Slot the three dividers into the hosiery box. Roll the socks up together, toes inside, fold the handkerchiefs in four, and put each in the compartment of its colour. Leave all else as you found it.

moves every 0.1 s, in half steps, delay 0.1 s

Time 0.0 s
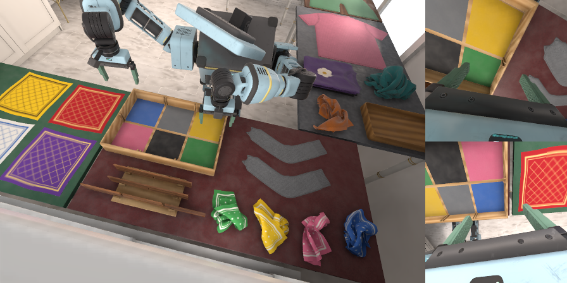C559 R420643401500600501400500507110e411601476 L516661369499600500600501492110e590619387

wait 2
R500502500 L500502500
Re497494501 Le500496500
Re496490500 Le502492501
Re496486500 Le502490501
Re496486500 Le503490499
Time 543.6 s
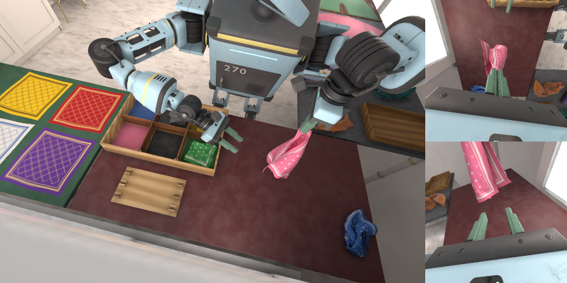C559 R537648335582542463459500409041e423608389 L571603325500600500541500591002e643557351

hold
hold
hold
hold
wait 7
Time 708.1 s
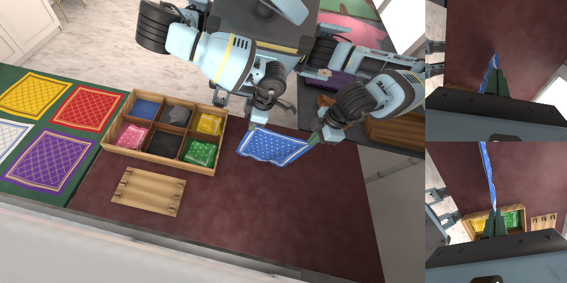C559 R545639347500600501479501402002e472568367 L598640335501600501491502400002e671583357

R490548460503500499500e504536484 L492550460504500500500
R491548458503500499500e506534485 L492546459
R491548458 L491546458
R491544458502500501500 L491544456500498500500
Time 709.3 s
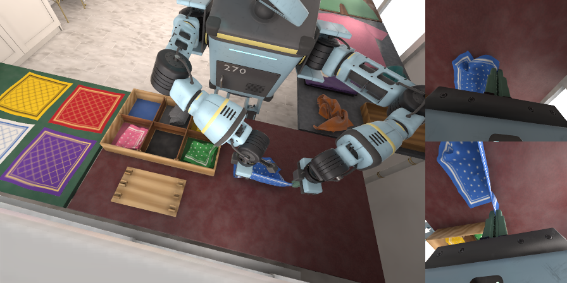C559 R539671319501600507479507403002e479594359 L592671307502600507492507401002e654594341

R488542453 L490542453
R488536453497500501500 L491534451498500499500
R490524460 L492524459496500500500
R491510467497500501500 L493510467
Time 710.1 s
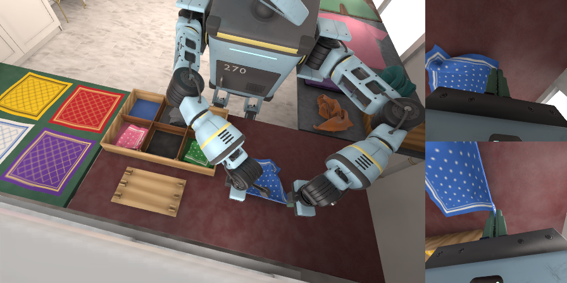C559 R536681304501600506479506402002e488606358 L588681292502600505492505400002e643601336

hold
R500500496495500502500 L498502493497500501500
R497500490489500502500e494484500 L497502486496498500500
R495500485484500502500 L495504481491498501500
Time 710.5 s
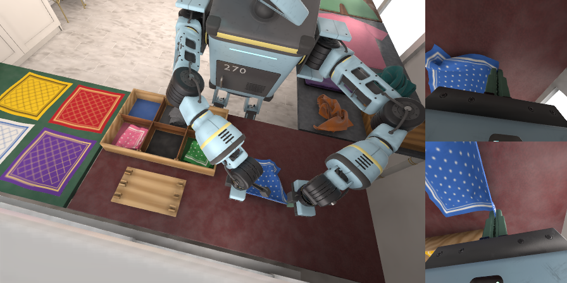C559 R536681303500600504479504402002e487605358 L588681292501600504492504400002e643601336

R495500481480502503500 L492506476489498502500
R495502479477502504500 L493508474488496504500
R495500479476500506500 L493506474488496504500
R496502483481500505500 L493506478490498503500
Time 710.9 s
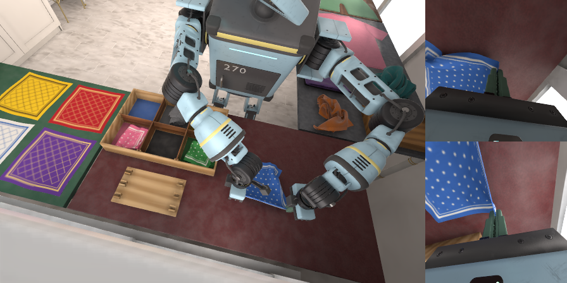C559 R535681300498599489478489403002e485602358 L587682287499600497494497400002e642602335

R498500489488500504500 L495506485493498502500
R498500493493500502500 L498502493
L499500497
hold
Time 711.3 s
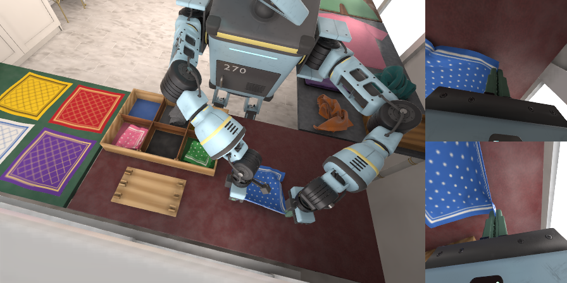C559 R534682297495598479479479405002e485600358 L586683283498600492496492400002e642602335

L500500500
hold
R501498503 L501498503
R502496507503500499500 L503494510498502499500
R503492514504500500500 L504488519498504499500
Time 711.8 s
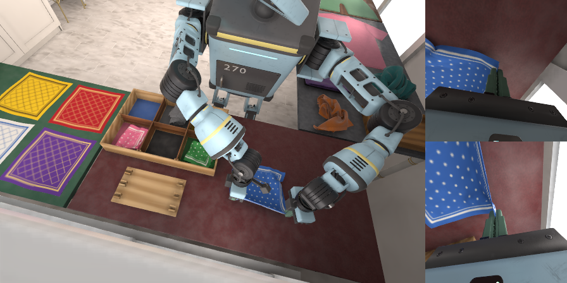C559 R534681297495598479479479405002e484600358 L586683284498600492496492400002e642602335

R504486523505500498500 L503482527500506500500e515480506
R506484530507500498500e489478502 L503480531500506500500
R505484532507500498500 L504478534500506500500
R506484530507498498500 L505480536500506500500
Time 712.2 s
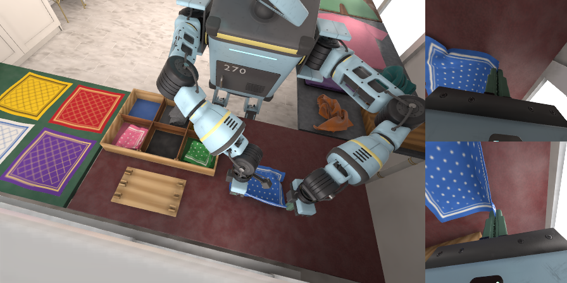C559 R535679303496599484478483404002e483597358 L587679290498600491491491401002e646599337

R507486533507498498500 L505482536501506498500
R508490535507500498500 L505486538501506498500
R508490535507500498500 L505488538500506500500
R507492533 L505488536500506500500
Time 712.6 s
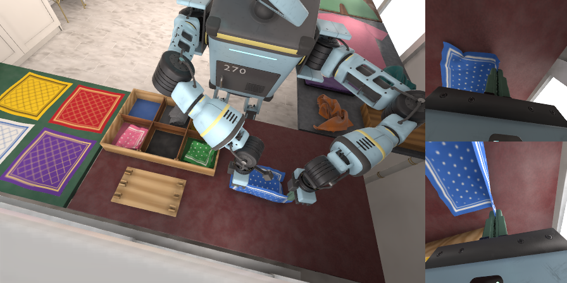C559 R536676311498599489478489403002e479593359 L588676299498600491486491401002e652596340

R507494526504500500500 L504492527
R504496519 L504496519502502501500
L501498509
hold
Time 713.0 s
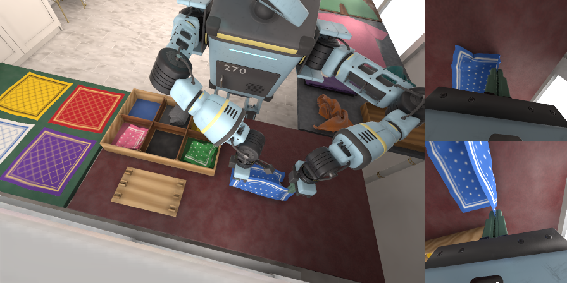C559 R537675315498600491478491403002e478592359 L589674304498600492484491402002e655596342

hold
hold
R501500503 L500502500498500499500
R503504508498498499500e501488503 L501504509496502499500
R504508517496498500500e501486503 L502508518496502500500
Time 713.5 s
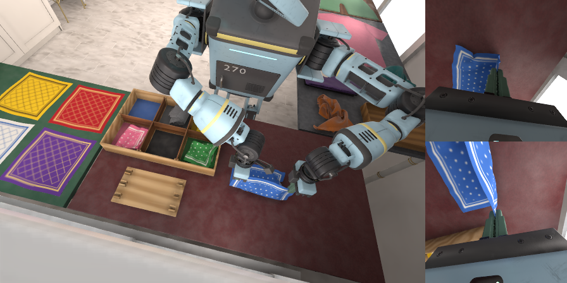C559 R537675315498600492478491403002e478592359 L589674304498600491484491402002e655596342

R504510527493498502500 L504512527493504502500
R506514534490498503500 L507516537490504503500
R507516537490496503500 L506516541489506502500
R509516538490496503500 L506516539489506502500e518502513
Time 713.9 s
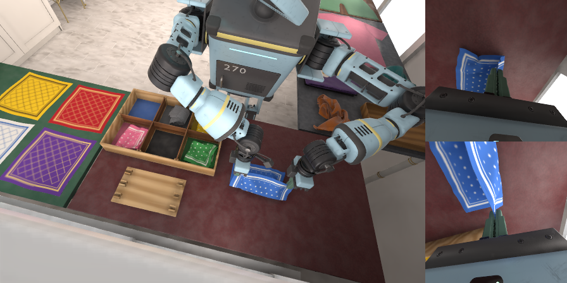C559 R538677321497599486480486403002e478589360 L590677309497599486481486403002e658596344

R508520535488498504500 L505520536489504502500
R507522533488498504500 L506524534489502502500
R507526533489498502500 L507528533489502502500
R505530532486500503500 L506528530488500504500
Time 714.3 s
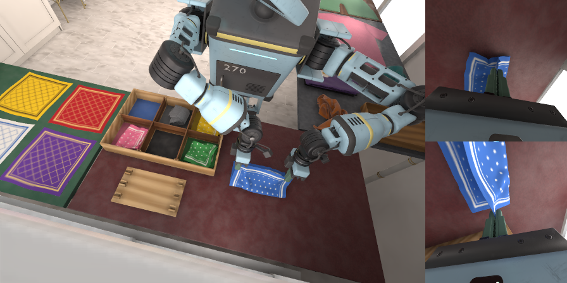C559 R540682328495597478482478404002e480587360 L591681317495597477479477405002e662598347

R506530530486500503500e527502497 L504530529486500503500
R506530528486500503500 L504530529486500503500
R505532526486500503500e519524495 L504532527486500503500
R504534523486500503500e509542493 L504534523486500503500
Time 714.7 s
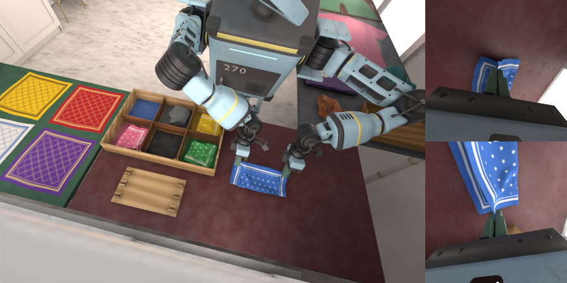C559 R541688335493594468483467407002e484588359 L592688324493594468479467408002e665603349

R502528518488502504500e502542494 L504530517487500501500
R502520511490502503500e503534497 L504520512490500503500
R502510505 Le505516508
L501504503
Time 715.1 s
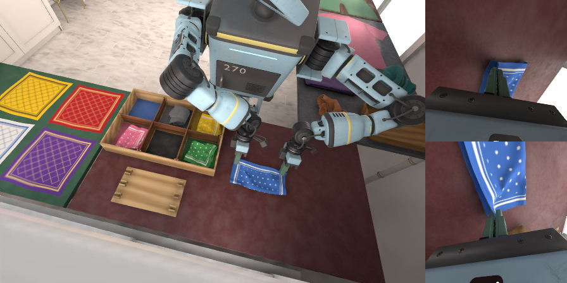C559 R542694339491591460483459410002e486596358 L593694328491591459480458411002e666609350

L500500500498500499500
hold
hold
R499496504499498502518 L504496501502500501518
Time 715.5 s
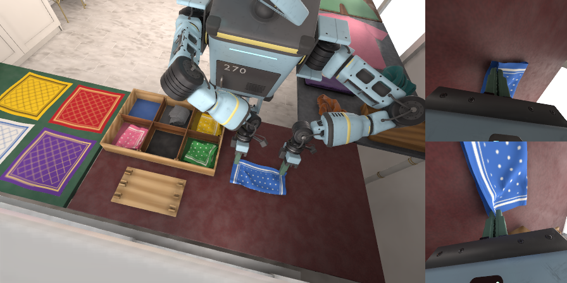C559 R542694339491591459483458411002e486597358 L593694328491590458480457412002e667610351

R497492507 L507492505504500500500
R496486511497500501500 L510486508507500498500
R494484515498500499504 L513482511511500498500
R497480514500500500500 L514480509514500497500
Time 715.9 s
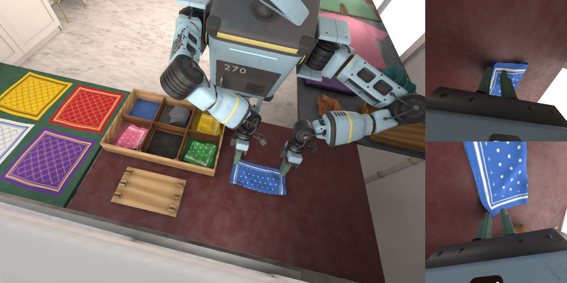C559 R541693341491590458484457411020e486595358 L594692329491592461480460411020e668609352

R496478509 L510478506512500496503
R496476505 L506478502510500497500
R495476502500500500503 L504476501509500499500
R496474499 L503474499509500499500
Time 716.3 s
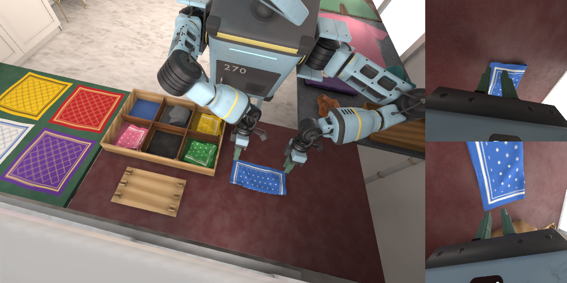C559 R540688343491590458484457411022e484592359 L596688331493595470479469407023e670605354

R498476499 L503476499510500497500
R498482499 L503480499507500498500
R498486499 L502486501504500500503
L500492500503500499500
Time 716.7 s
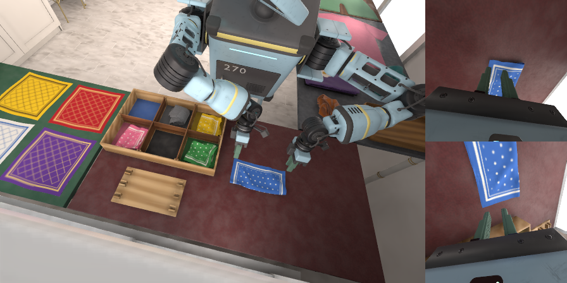C559 R539683343491590458484457411025e482588359 L597682331494597476479475405025e672602355

L500498500
R500500500
hold
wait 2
R493484497507500498503 L498490495503504499500
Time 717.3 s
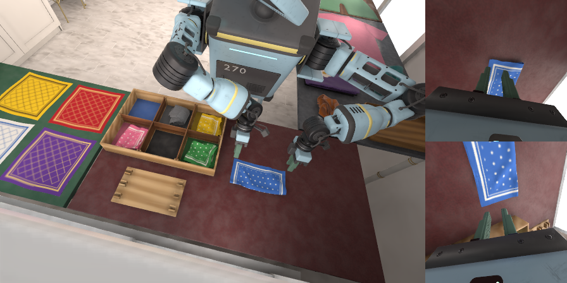C559 R539682343491590458484457411025e482588360 L597682331495597477478476405026e671602355

R482466495515502495504e464472510 L495480490508508497506e490478492
R472450496524504494500e442464516 L489468483513514494500
R463440496529504492506e429466522 L486460482516518493504
R451440498527504491500e425470527 L479462481516522493500
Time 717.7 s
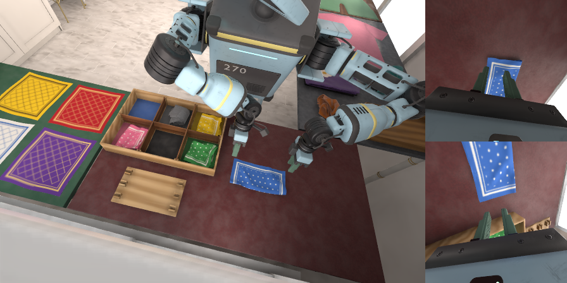C559 R536675342492594468482467407025e475583362 L596678329496598482472482406032e669598353

R441448503522502493500e424476531 L475472486513522494500
R429464511514500497500e418484535 L479484492508524497500
R416474517509500499500e418486539 L485492494503526497500
R413480520e419484548 L486496497501528498500
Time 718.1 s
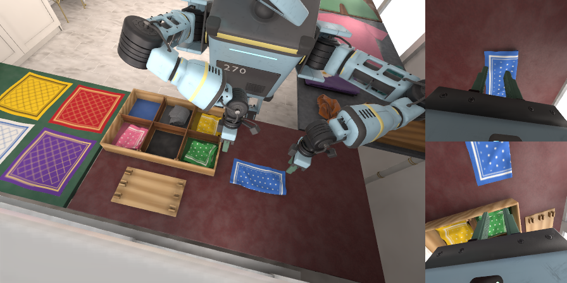C559 R521664344497599485479484404031e453577371 L591671326498600493453492412035e663593348

R413484520504500500500e422490552 L486496497501528498503
R413486520504500500500e420496557 L486496497501528498500
R411484519504500500500e424496563 L486494497501528498500
R411484519 L484496498503526499500
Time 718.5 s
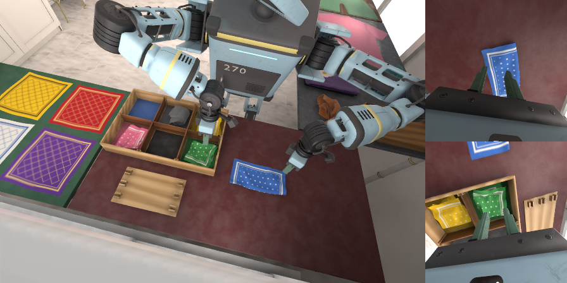C559 R505660348498599488479487403031e439575380 L589670325498600494438494422038e661592346

R413486520504500501500 L484498498503526499500
R413482520504500501500 L484496496501526498500
R412484522504500500500e445508575 L484498498501528498500
R410484521504502500500e448508581 L484498498501528498500
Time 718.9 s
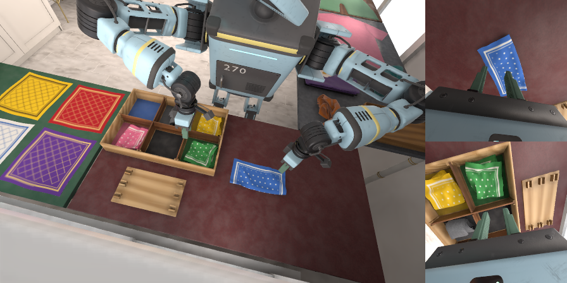C559 R486657352498600490479490403031e424577395 L585669325498600495423496436038e658592344

R410484521504500500500e455518577 L484498498501526498500
R413484520504500500500e458530576 L481498499503526499500
R413484520504500500500e460542577 L481500499503528499500
R412484522504500501500e470534572 L482498497501528498500
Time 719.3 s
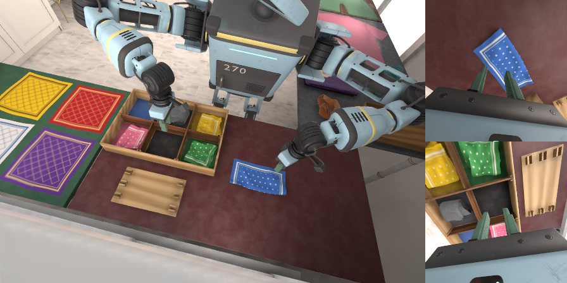C559 R466653357499600494478494403031e413581413 L582669324498600497411497454038e654591342

R412484522506500502500 L484498498501526498503
R413484520 L484498498501526498500
R413484520504502500500 L484498498503528499500
R412484522504502500500 L482498497503528499500e478492491
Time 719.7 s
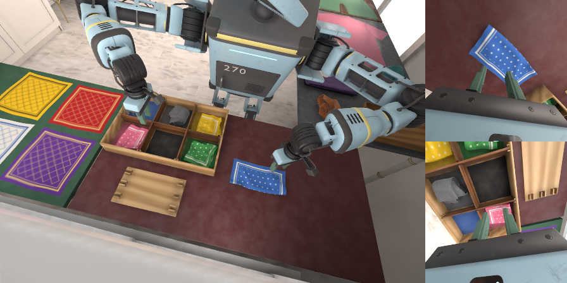C559 R448649361499600497479497402031e408588429 L578669324499600498404499473041e650591340

R415484521504500500500 L482498497501526498500
R432488517 L485498499501520498500
R452494514504500501500 L491502501503514499500
R474494505 L496498499500508500500
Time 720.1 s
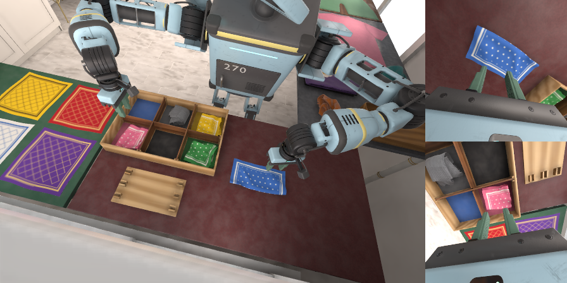C559 R430646365501600500478500402031e406592439 L574668323500600500400500492041e646590338

hold
hold
hold
L489508502500502500500
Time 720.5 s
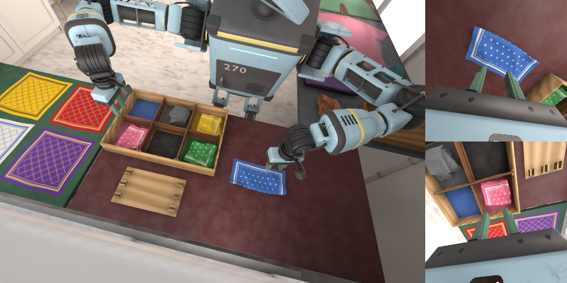C559 R427646366500600500478500402031e406593440 L574668323500600500400500495041e645590338

L474516505500506500500
R500500500 L460526510500510500500
L450532513500512500500
L446536512499512497500
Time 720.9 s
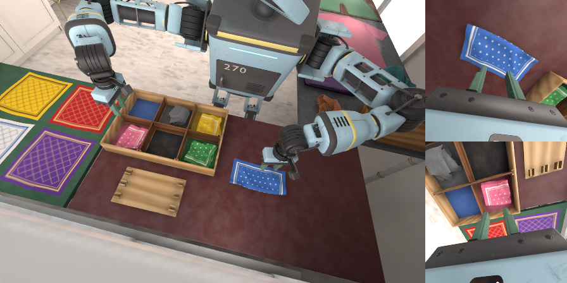C559 R427646366500600500478500402031e406593440 L569671324500600500400500500041e640592335

L446536512499512497500e437514480
L446536513500512500500
L444534513500512500500
L446534512500512500500
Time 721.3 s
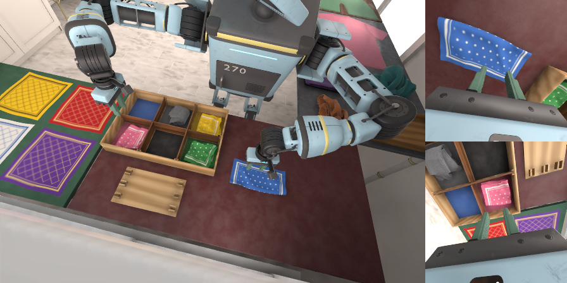C559 R427646366500600501478501402031e406594440 L557680327502600500400502509041e627596331

L448540512500512500500
L455546511498510499500
L465550508498506499500e456528498
L476544506e468524500
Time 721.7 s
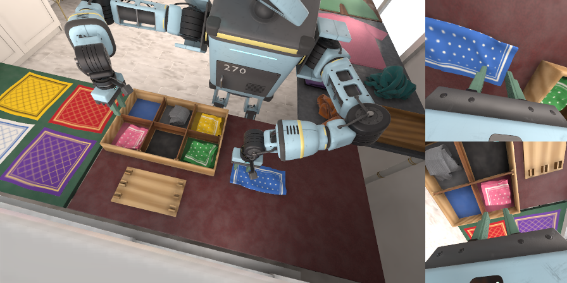C559 R427646366500600500478500402031e406594440 L545690330503600499402503518041e612604329

L486534503e480520501
L495518502
hold
hold
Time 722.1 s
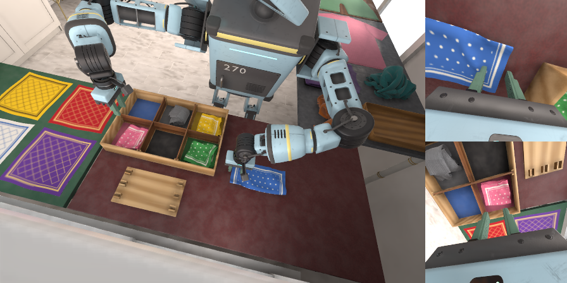C559 R427646366500600500478500402031e406594440 L542696330503600499402503518041e609607329

L500500500
L500504500
L500508500
L500508500
L500508500
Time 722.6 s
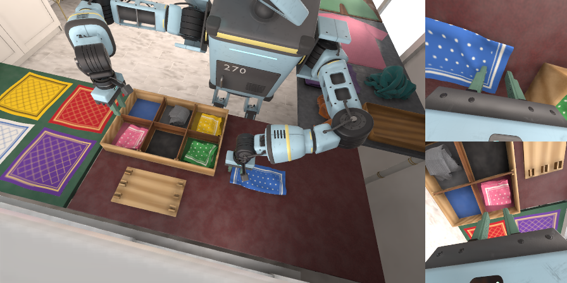C559 R427646366500600500478500402031e406594440 L542697330502600499402503518041e609608329

L500508500
L500508500
hold
hold
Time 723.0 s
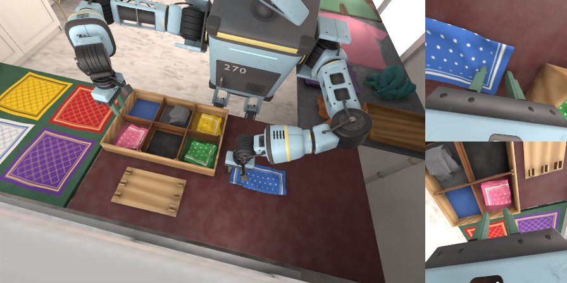C559 R427645366500600500478500402031e406593440 L542697330503600499402503518041e609608329

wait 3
L503508499500500500496
L504508500
L505506498500500500495
L507506498
